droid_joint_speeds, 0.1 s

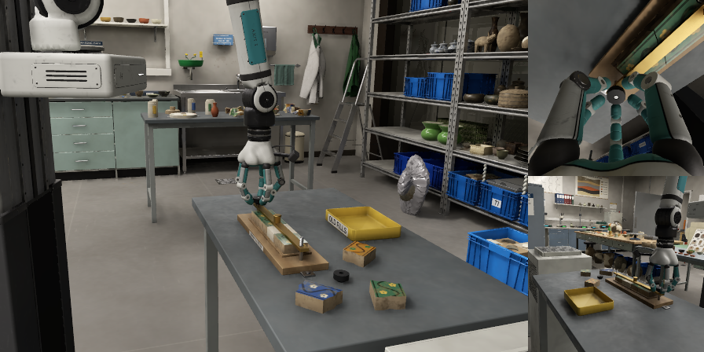R joints -25 52 117 0 12 -160, 446 176 66, 0 0 -100, -100 -8 0, 38, tips 0 -27 146, 26 -8 146, 17 22 147, -16 21 146, -26 -8 146. Torso joints 852. Base. Camera 406 -988 397, 4 97 -23, 100 -4 2

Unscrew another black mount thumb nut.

[-0.01, 0.00, 0.00, -0.18, -0.02, 2.10, 0.75, 0.000, 0.000, 0.000, 0.000, 0.000, 0.000, 0.000, 0.000, 0.000, 0.000, 0.000, 0.000, 0.000, 0.000, 0.000, 0.000, 0.000, 0.000, 0.00]
